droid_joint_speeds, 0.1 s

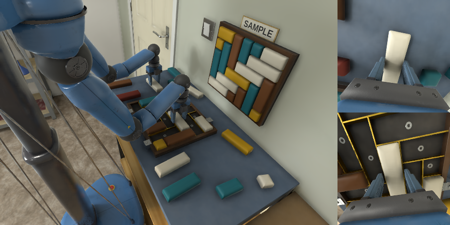R joints -21 17 92 0 -109 110, 506 -50 45, 0 0 -100, 100 1 0, 58. L joints 15 20 86 0 -105 -100, 536 340 32, 0 0 -100, 100 8 0, 48. Torso joints 845. Base. Camera 99 -677 741, 36 66 -66, 89 -45 4

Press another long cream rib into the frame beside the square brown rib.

[0.00, 0.00, -0.01, 0.00, 0.00, 0.00, 0.39, 0.00, 0.00, -0.01, 0.00, 0.00, 0.00, 0.60, 0.000, 0.000, 0.000, 0.00]
